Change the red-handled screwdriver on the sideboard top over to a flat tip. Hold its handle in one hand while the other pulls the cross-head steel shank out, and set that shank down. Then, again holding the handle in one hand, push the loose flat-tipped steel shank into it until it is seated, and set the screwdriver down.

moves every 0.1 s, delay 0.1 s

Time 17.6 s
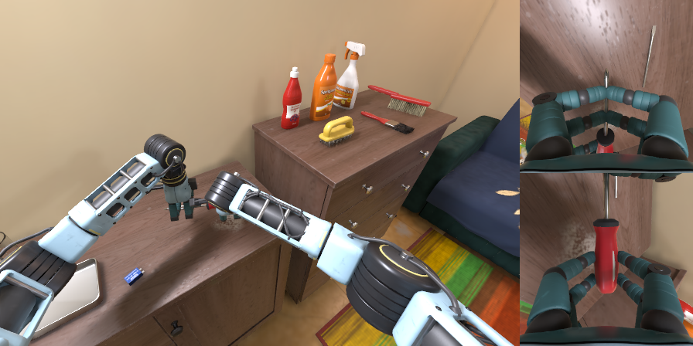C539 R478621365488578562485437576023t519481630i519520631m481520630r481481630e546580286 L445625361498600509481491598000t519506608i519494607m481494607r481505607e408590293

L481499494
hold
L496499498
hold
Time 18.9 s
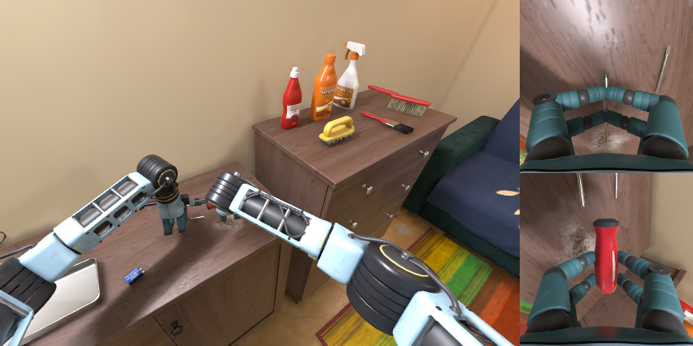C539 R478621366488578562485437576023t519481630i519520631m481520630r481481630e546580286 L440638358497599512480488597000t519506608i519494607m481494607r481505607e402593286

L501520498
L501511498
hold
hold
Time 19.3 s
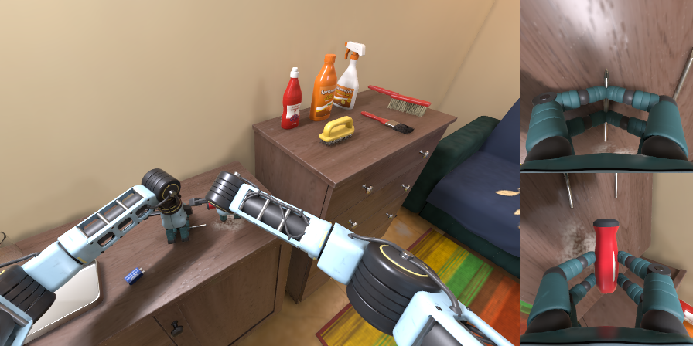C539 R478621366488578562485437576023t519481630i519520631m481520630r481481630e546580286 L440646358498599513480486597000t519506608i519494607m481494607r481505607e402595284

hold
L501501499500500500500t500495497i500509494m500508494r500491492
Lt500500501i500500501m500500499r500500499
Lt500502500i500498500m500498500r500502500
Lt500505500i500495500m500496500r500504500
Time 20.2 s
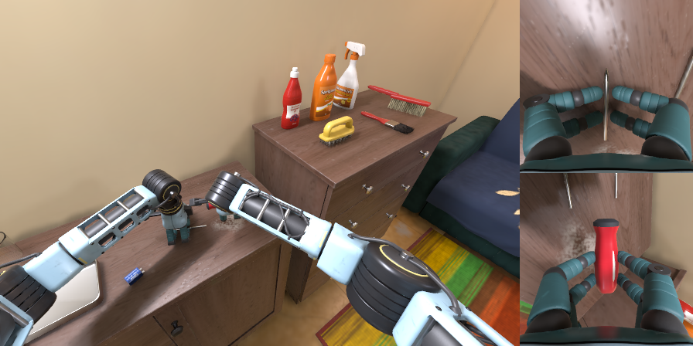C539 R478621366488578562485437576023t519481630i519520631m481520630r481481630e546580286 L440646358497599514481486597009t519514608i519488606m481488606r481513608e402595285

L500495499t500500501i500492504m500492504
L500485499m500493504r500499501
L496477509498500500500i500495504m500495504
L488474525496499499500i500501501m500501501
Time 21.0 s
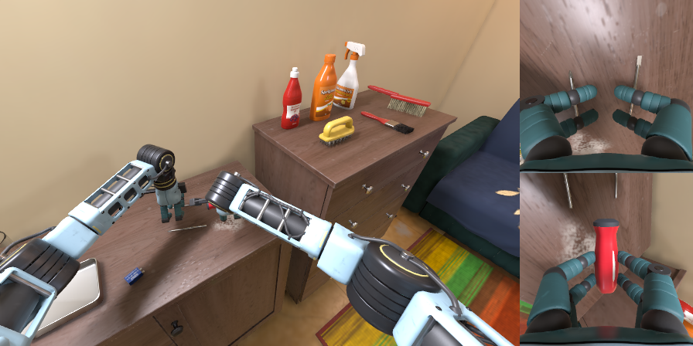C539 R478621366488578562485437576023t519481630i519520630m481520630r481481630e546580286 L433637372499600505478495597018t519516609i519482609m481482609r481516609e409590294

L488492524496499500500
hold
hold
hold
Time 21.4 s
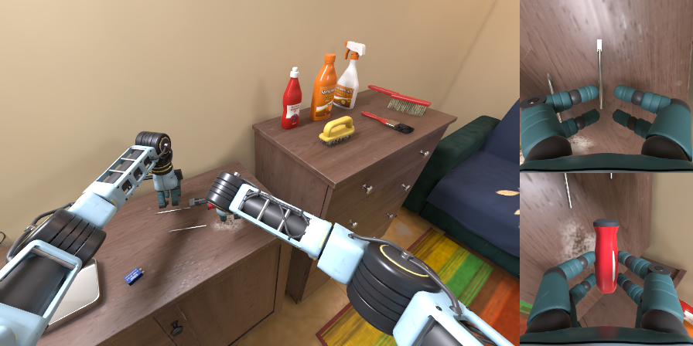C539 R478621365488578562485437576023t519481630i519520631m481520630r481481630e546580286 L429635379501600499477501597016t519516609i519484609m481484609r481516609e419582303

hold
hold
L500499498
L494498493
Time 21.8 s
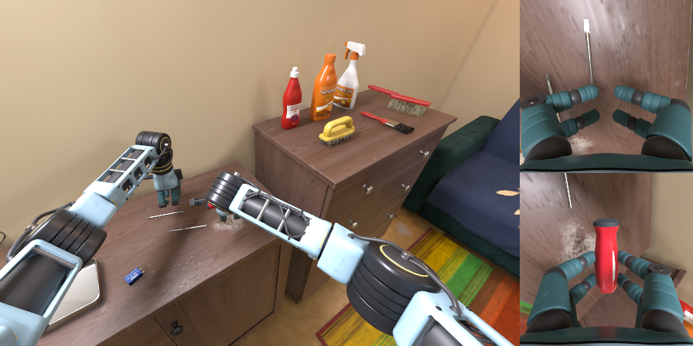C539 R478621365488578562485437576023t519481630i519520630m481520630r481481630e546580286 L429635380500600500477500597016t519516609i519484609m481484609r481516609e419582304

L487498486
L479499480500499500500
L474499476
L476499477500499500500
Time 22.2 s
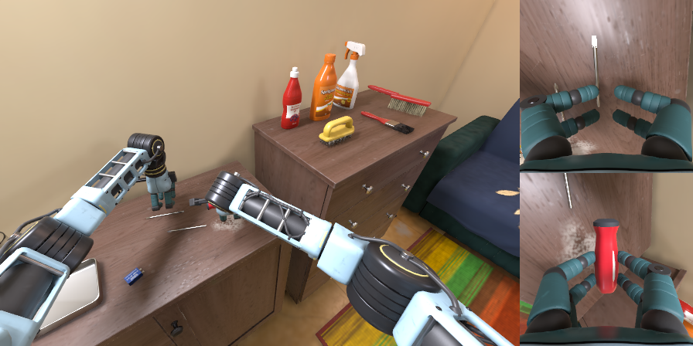C539 R477621365488578562485437576023t519481630i519520631m481520630r481481630e546580286 L425635377500600500477500597016t519516609i519484609m481484609r481516609e414584300

L481499481500499500500
L489499488
hold
hold
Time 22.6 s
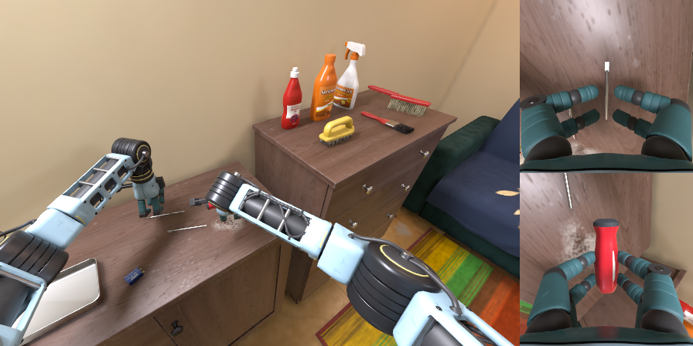C539 R478621366488578562485437576023t519481630i519520631m481520630r481481630e546580286 L418635371500600501476499597016t519516609i519484609m481484609r481516609e406585295

hold
hold
L502508499
L503516500500499500500
L504524500
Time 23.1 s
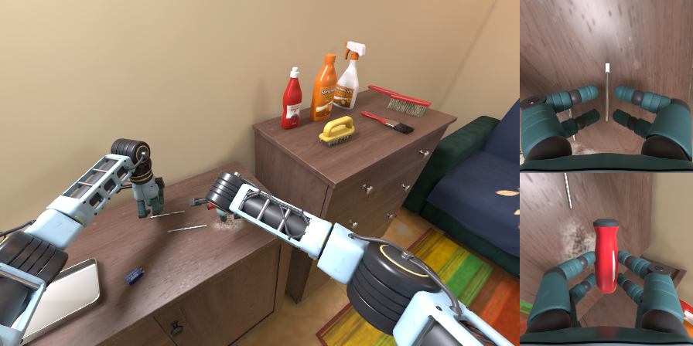C539 R478621366488578562485437576023t519481630i519520630m481520630r481481630e546580286 L418635371500600500475500597016t519516609i519484609m481484609r481516609e406585295

L503526500
L502523499
L501517499
L501510499
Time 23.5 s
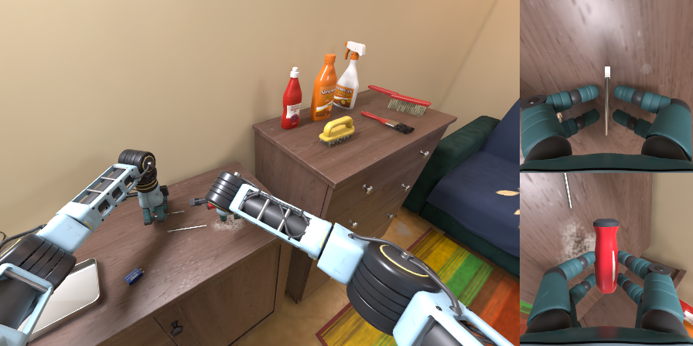C539 R478621365488578562485437576023t519481630i519520630m481520630r481481630e546580286 L419644371500600500474500597016t519516609i519484609m481484609r481516609e408588295

hold
hold
hold
Lt500495500i500505500m500505500r500495500
hold
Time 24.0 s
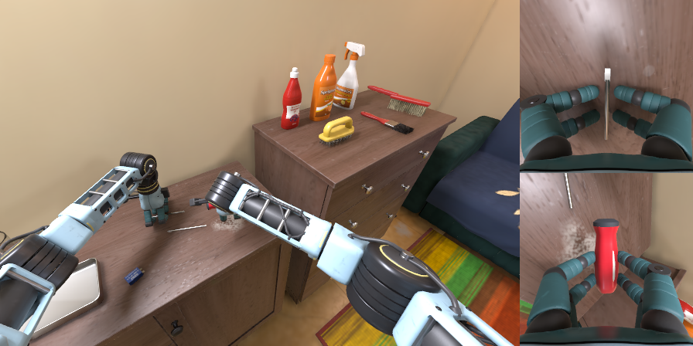C539 R478621366488578562485437576023t519481630i519520630m481520630r481481630e546580286 L419646371500600500475500597016t519516609i519484609m481484609r481516609e408588295

hold
R501499499 Lt500496501i500504501m500504501r500496501
Lt500496501i500504501m500504501r500496501
Lt500496501i500504501m500504501r500496501
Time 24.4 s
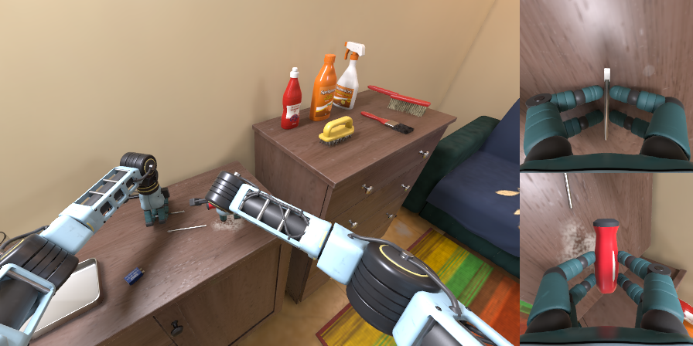C539 R478621366488578562485437576023t519481630i519520630m481520630r481481630e546580286 L419646371500600500475500597005t519511608i519489608m481489608r481511608e409588295

Lt500496501i500504501m500504501r500496501
Lt500500501i500501500m500501500r500499500
L500501498t500499499i500503498m500503498r500497498
L500498498t500499498i500503497e503503500
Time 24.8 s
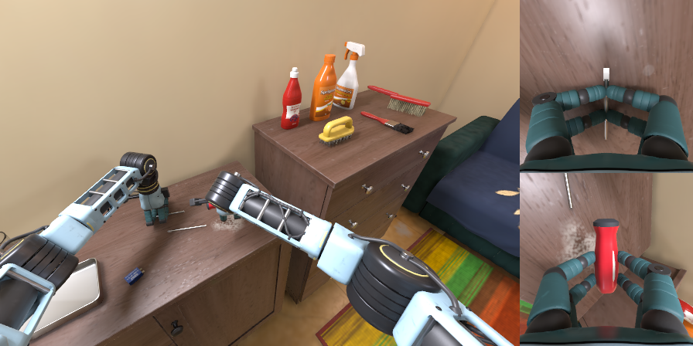C539 R478621366488578562485437576023t519481630i519520630m481520630r481481630e546580286 L419646371500600500475500597000t519507609i519493609m481493609r481507609e408588295

L500492498
L501482498i500502498
L501474498
L501470498i500502498m500502498r500498498
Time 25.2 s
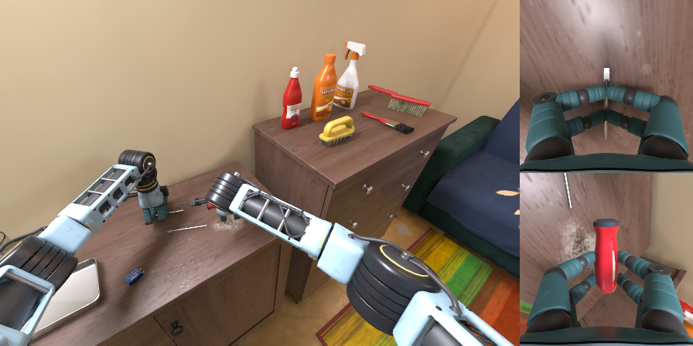C539 R478621365488578562485437576023t519481630i519520631m481520630r481481630e546580286 L419643371500600500474500597000t519507608i519493608m481493608r481506608e409589294

L500472499t500498499i500503498m500503498r500497498
L501481499m500504497r500496497
L501490499t500497498i500504497
Li500505497m500505496r500495496
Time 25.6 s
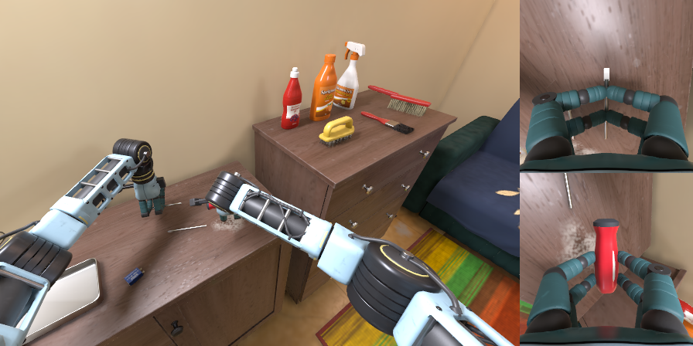C539 R478621366488578562485437576023t519481630i519520630m481520630r481481630e546580286 L419635371500600500475500597000t519506608i519493608m481494608r481506608e407586295

hold
Lt500496497i500506495m500506495r500494495
hold
L504497496i500507495m500507495r500493495
L510493491502501500500t500495496i500508494m500508494r500492494
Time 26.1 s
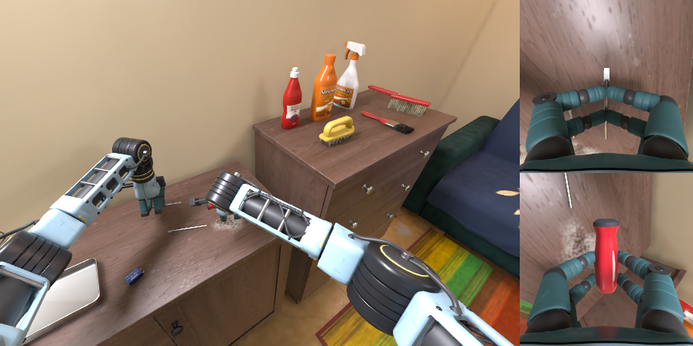C539 R478621365488578562485437576023t519481630i519520631m481520630r481481630e546580286 L419635371500600500475500597000t519506608i519494608m481494608r481506608e407586295

L519488485503502500500r500492493
L527483478504503500500m500509493r500491493
L533480474504504500500t500494495i500509492m500509492r500491492
L536478472505505500500
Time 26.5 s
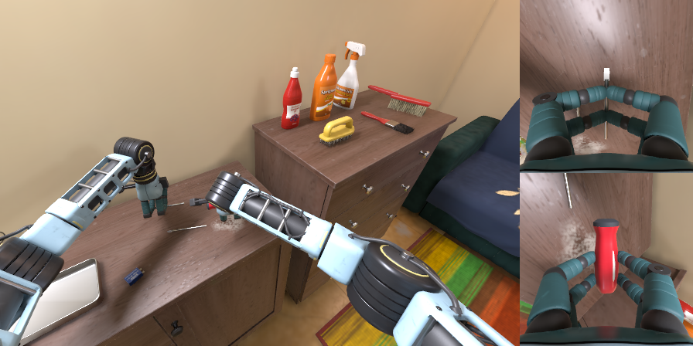C539 R478621365488578562485437576023t519481630i519520630m481520630r481481630e546580286 L423633368500600502476498597000t519506608i519494608m481494608r481506608e404587292

L535481476504505500500i500510492m500510491r500490491
L532486483
L527492492501502500500t500493494i500511491m500511490r500489490
L521496498
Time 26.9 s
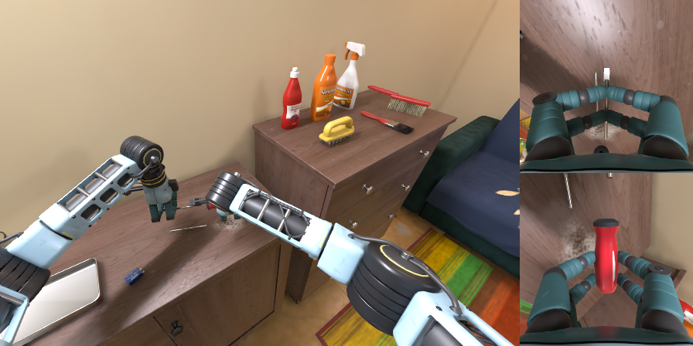C539 R478621366488578562485437576023t519481630i519520630m481520630r481481630e546580286 L434626360499600508481492598000t519506608i519494608m481494608r481506608e401588289

L515498500t500492493i500512489m500512489r500488489
L508499499500500499500
Li500513489m500513488r500487488
hold
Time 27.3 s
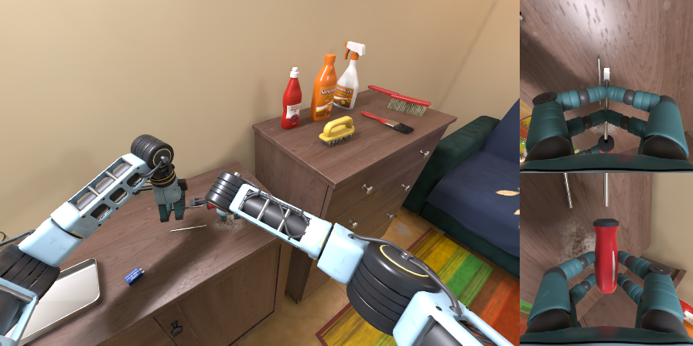C539 R478621366488578562485437576023t519481630i519520630m481520630r481481630e546580286 L441625360499600509482491598000t519506608i519494608m481494608r481506608e403589290

Lt500491492i500514488m500514487r500486487
L501499499
Li500515487m500515486r500485486
L502499500t500490491i500515486m500515485r500485485
Rt500525488i500460474m500460474 L503500500
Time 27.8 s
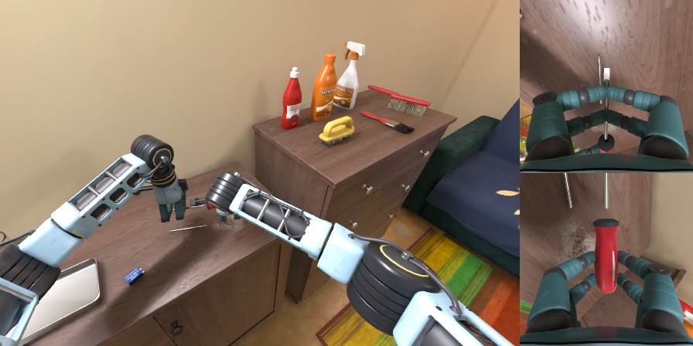C539 R478621366488578562485437576023t519481630i519520631m481520630r481481630e546580286 L441625360500600509482491598000t519506608i519494608m481494608r481506608e403589290

L504500500t500489490i500516485m500516484r500484484
L504499500
L504499500
hold
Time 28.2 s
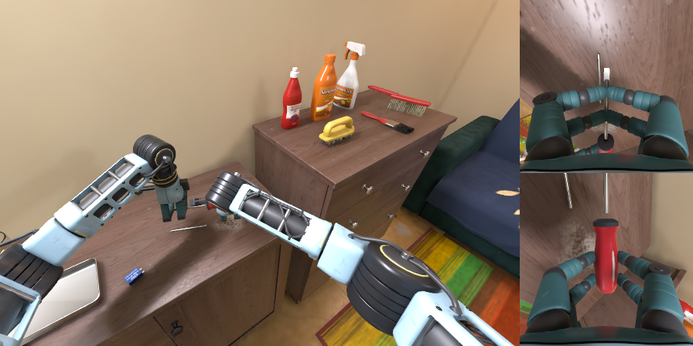C539 R478621366488578562485437576023t519481630i519520630m481520630r481480630e546580286 L442625360500600509482491598000t519506608i519494608m481494608r481506608e404589291

L503499499
hold
hold
hold
L502498499
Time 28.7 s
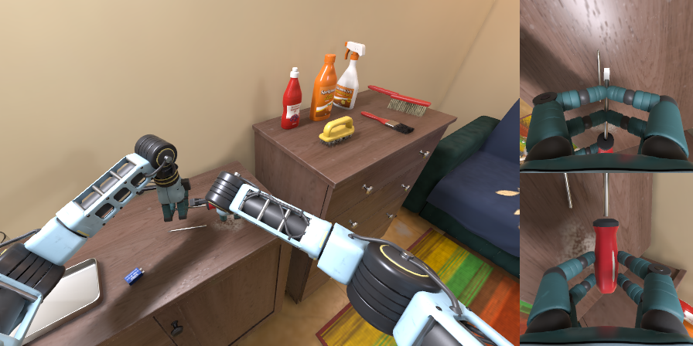C539 R478621366488578562485437576023t519481630i519520630m481520630r481480630e546580286 L443625360500600509482491598000t519506608i519494608m481494608r481506608e405589291

L503498499
L504499499
L504499499
hold
hold
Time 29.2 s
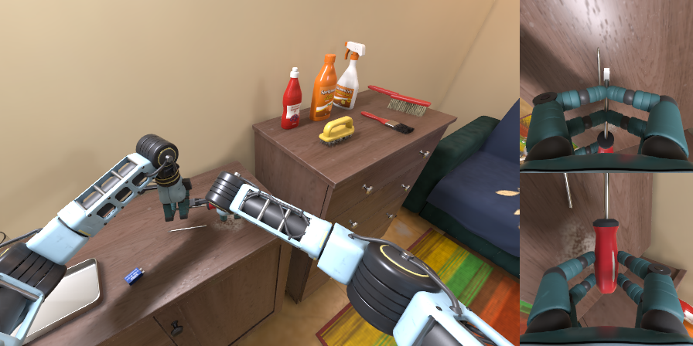C539 R478621366488578562485437576023t519480630i519520630m481520630r481480630e546580286 L443625360500600509482491598000t519506608i519494608m481494608r481506608e405589292

hold
L503500498
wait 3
L502500499
hold
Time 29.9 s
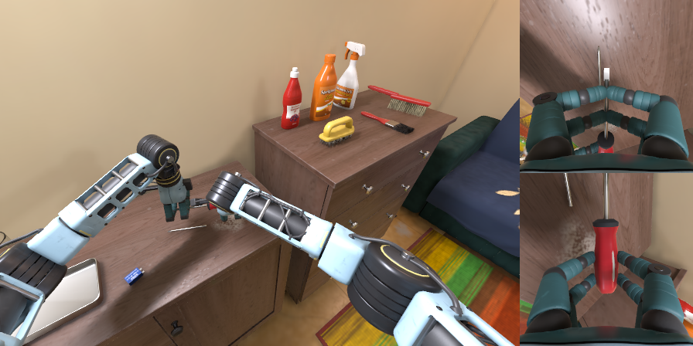C539 R478621366488578562485437576023t519480630i519519630m481520630r481480630e546580286 L444625360500600509482491598000t519506608i519494608m481494608r481506608e405589292

L503500498
hold
hold
hold
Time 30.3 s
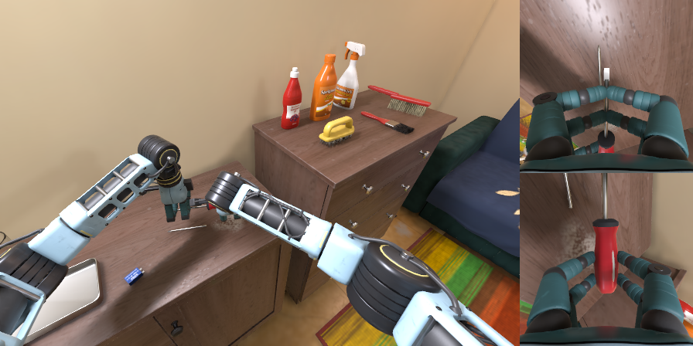C539 R478621365488578562485437576023t519480630i519519630m481520630r481480630e546580286 L444625360500600509482491598000t519506608i519494608m481494608r481506608e405589292

L508499500
L515499502
L520499502
L520499502
L516499501
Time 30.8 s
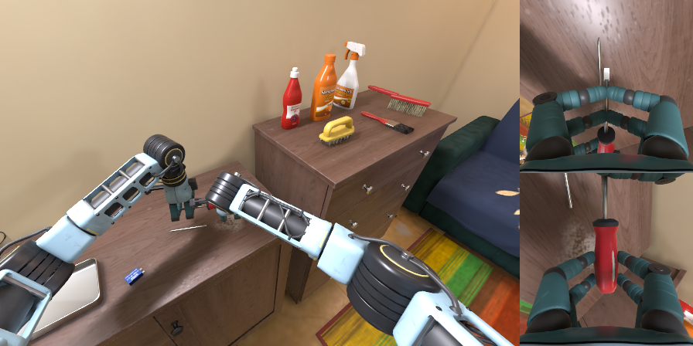C539 R478621366488578562485437576023t519480630i519519630m481520630r481480630e546580286 L447625361500600509482491598000t519506608i519494608m481494608r481506608e408590293

L513499501
L510499500
R497498497500500501500
R496498497
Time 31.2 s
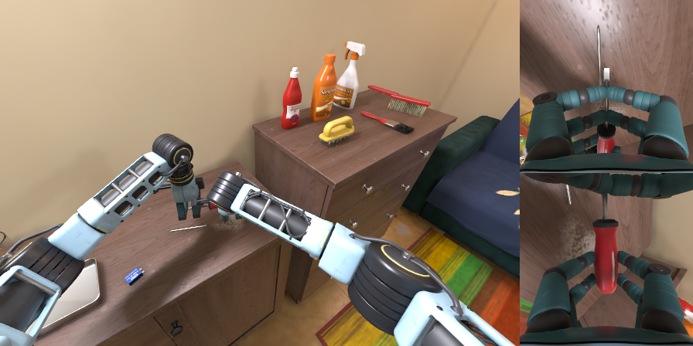C539 R479621366489578562485437576023t518480630i519519630m481520630r481480630e547580286 L452625362500600509481491598000t519506608i519494608m481494608r481506608e411590295

hold
hold
L501499498
L497499497
L495499497e499502498
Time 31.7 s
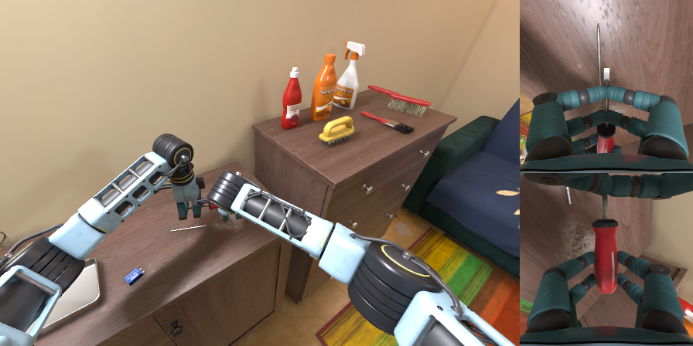C539 R479621366489578562485437576023t518480630i519519630m481520630r481480630e547580286 L452625362500600509481491598000t519506608i519494608m481494608r481506608e411590295

L494499497
L496499497500500501500
L497499498
hold
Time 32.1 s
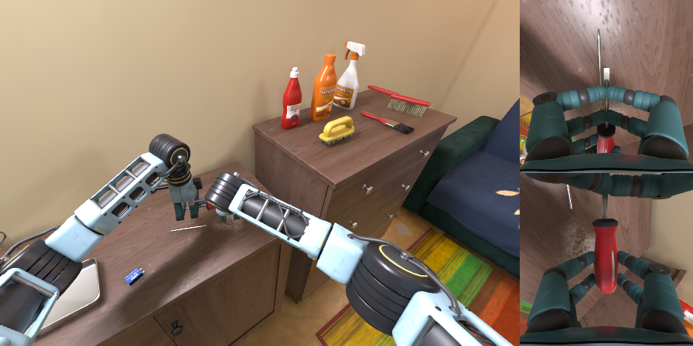C539 R477621365488578562485437576023t519480630i519519630m481519630r481480630e546580286 L450625361500600509482491598000t519506608i519494608m481494608r481506608e410591294

hold
Rt500513495i500478490m500478490r500522491
Rt499500500i500499500m500501500r500501500
Rt500498500i500502500m500502500r500498500
Rt500496500i500504500m500504500r500496500
Rt500490500i500511500m500511500r500490500
Rt500484500i500515500m500515500r500484500
Rt500488501m500512501r500487500
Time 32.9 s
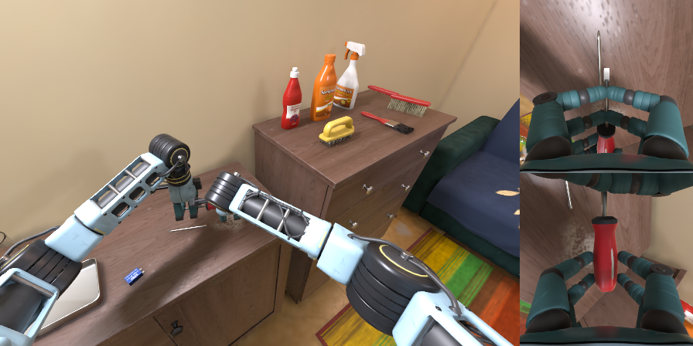C539 R477621365488578562485437576030t518476630i519522630m481523630r481477631e546580286 L450625361500600509481491598000t519506608i519494608m481494608r481506608e410591294

Rt500494500i500507500r500493500
Rt500499500
Rm500501500
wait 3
R501498498
R502494494
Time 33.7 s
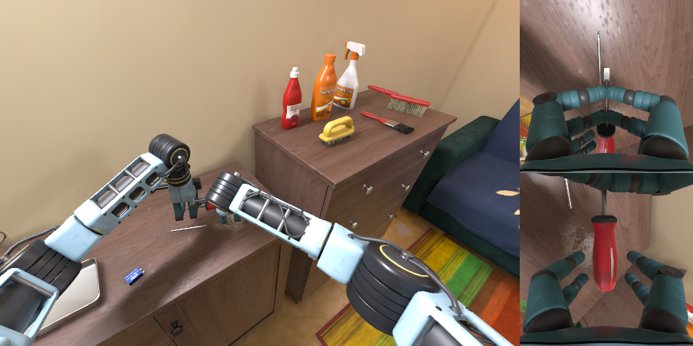C539 R478621366488578562485437576056t518464631i519535631m481536631r481464631e546580286 L449625361499600509482491598000t519506608i519494608m481494608r481506608e410590294

R503486488
R510477485
R521468486
R532464491e534491506 L499501499500498499500
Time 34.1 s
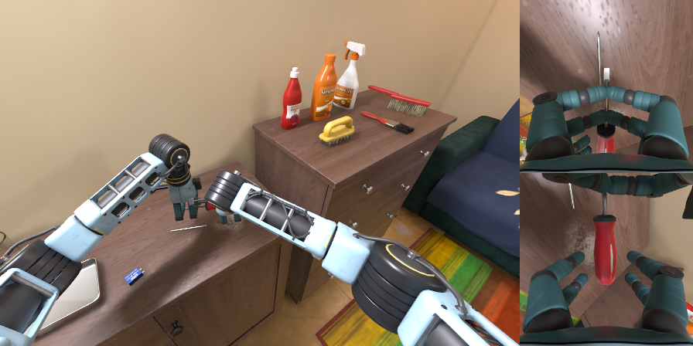C539 R478619363488578562485437576056t518464631i519535631m481536631r481464631e549580286 L449625361499600509482491598000t519506608i519494608m481494608r481506608e410590294

R541463497e537488506 L494506501501496499500
R541467501 L488512502501492499500
R535474502 L481518504501488498500
R524482502 L476522505501484498500
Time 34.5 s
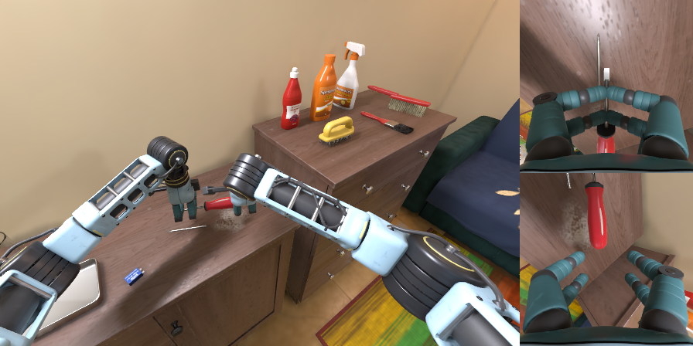C539 R490606361488577562485437576056t518464631i519535631m481536631r481464631e561577288 L447628362500600509478491597000t519506608i519494608m481494608r481506608e409591293

R513490501 L473524506501482497500
L475526505501484498500
L480526504501487498500
L487524502501491499500
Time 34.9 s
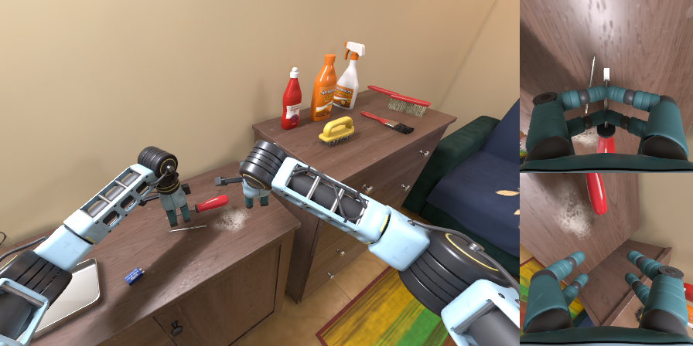C539 R496602362488578562485437576056t518464631i519535631m481536631r481464631e566576288 L439636364501600510459492591000t519506608i519494608m481494608r481506608e406593290

L494520500
L498514499
L500507499t500489491r500483483
L501502499501500500500
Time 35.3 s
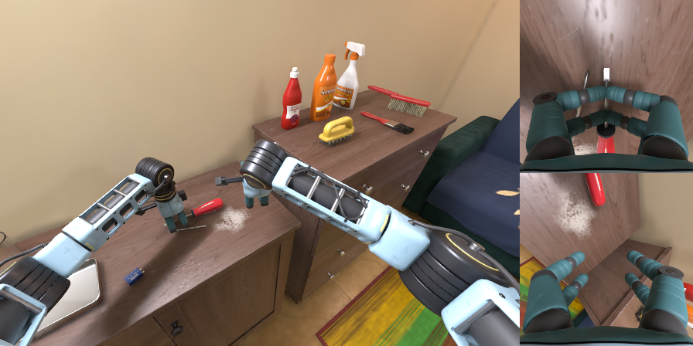C539 R496602362488578562485437576056t518464631i519535631m481536631r481464631e566576288 L436643365501599510452492588000t519506608i519494608m481494608r481506608e406594288

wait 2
Lt500492494i500513489m500513488r500487488
Lt500497498i500505497m500505496r500495496
Lt500501500i500499500m500499500r500501500
Lt500503500i500496500m500496500r500503500
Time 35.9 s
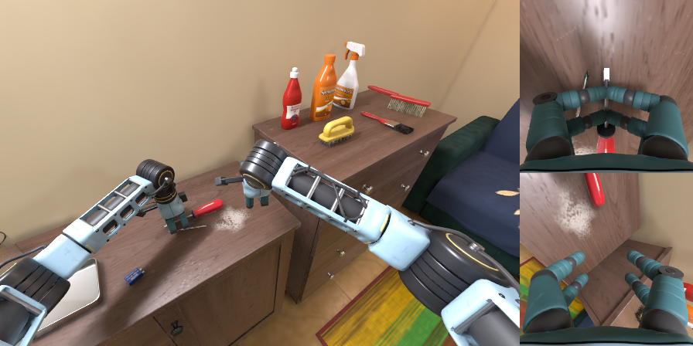C539 R496602362488578562485437576056t518464631i519535631m481536631r481464631e566576288 L436644365501599511452491587000t519506608i519494608m481494608r481506608e406595288

Lt500506500i500494500m500494500r500506500
Lt500516501i500483501m500483501r500518501
Lt500519504i500481504m500481504r500519504
hold
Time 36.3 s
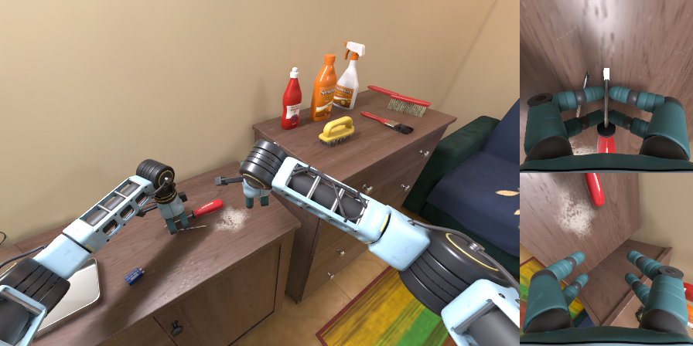C539 R496602362488578562485437576056t518464631i519535631m481536631r481464631e566576288 L436644365501599511452491587009t519513608i519488608m481488608r481512608e406595288

hold
Li500495502
Li500495502
hold
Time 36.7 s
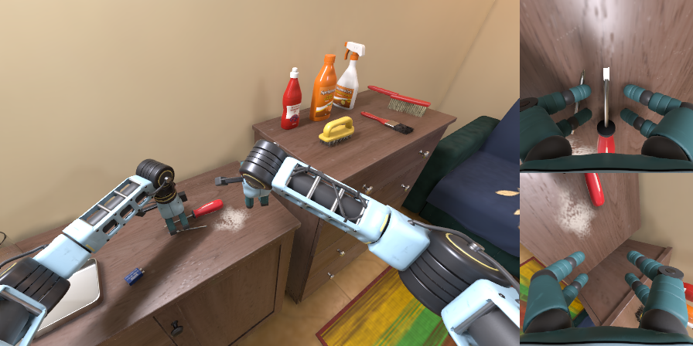C539 R496602362488578562485437576056t518464631i519535631m481536631r481464631e566576288 L436644365501599511452491587037t519527612i519475611m481473612r481527612e406595288

L500499498i500495502
L500498498
L500497498i500495502
L501491498i500496502
L501484498i500496502
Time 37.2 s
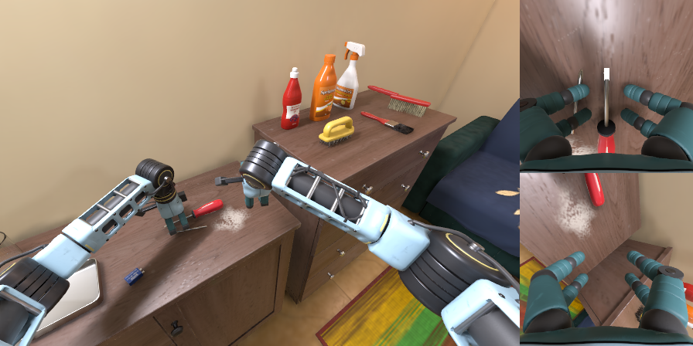C539 R496602362488578562485437576056t518464631i519535631m481536631r481464631e566576288 L436644365501599511452491587039t519527612i519472612m481473612r481527612e406594288

L501474497i500499500
L500466496i500501499
L500456495
L500449495e499489508
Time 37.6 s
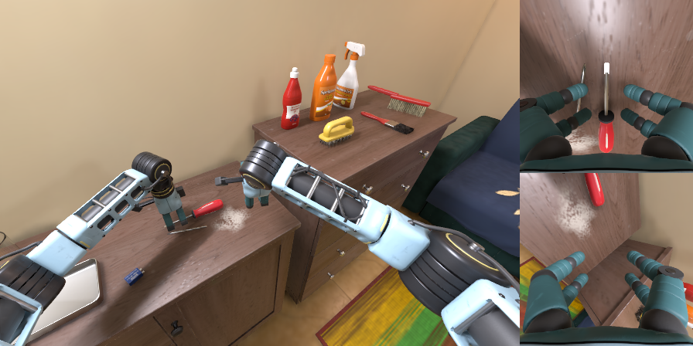C539 R496602362488578562485437576056t518464631i519535631m481536631r481464631e566576288 L436637364501599511452491587040t519527612i519471613m481473612r481527612e404592288

L500449495e499486509
L501453495e496480510
L500462496e494477509
L500472497e494479507
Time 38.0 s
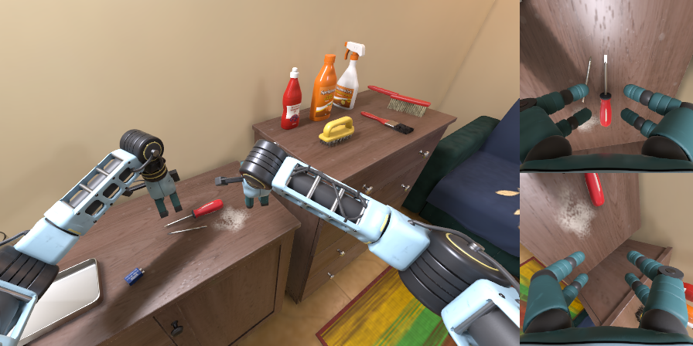C539 R496602362488578562485437576056t518464631i519535631m481536631r481464631e566576288 L436622363501599511452491587039t519527612i519472612m481473612r481527612e403588291

L500483498e496486504
hold
hold
hold
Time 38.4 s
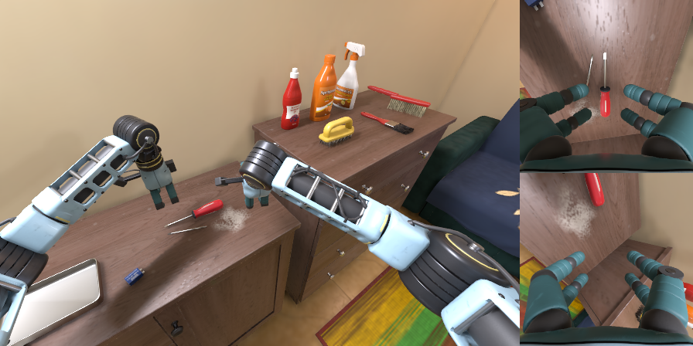C539 R496602362488578562485437576056t518464631i519535631m481536631r481464631e566576288 L435614362501599511452491587039t519527612i519472612m481473612r481527612e401582292

hold
hold
hold
hold
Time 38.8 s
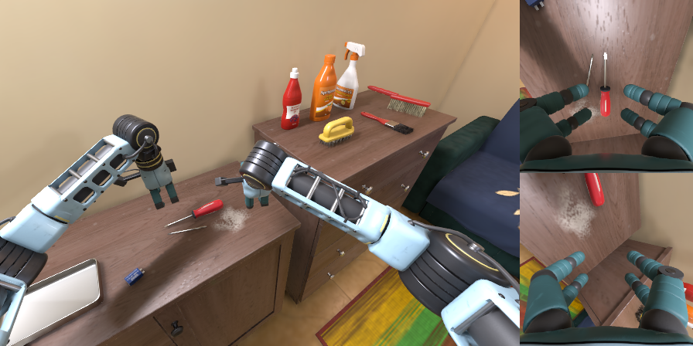C539 R496602362488578562485437576056t518464631i519535631m481536631r481464631e566576288 L435614362501599511452491587039t519527612i519472612m481473612r481527612e401582292

hold
hold
hold
hold
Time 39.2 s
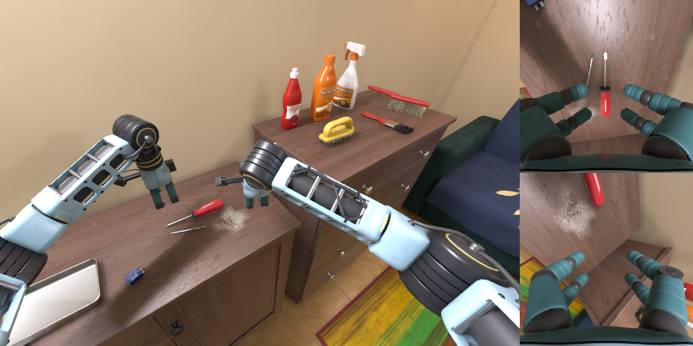C539 R496602362488578562485437576056t518464631i519535631m481536631r481464631e566576288 L435614362501599511452491587039t519527612i519472612m481473612r481527612e401582292

done
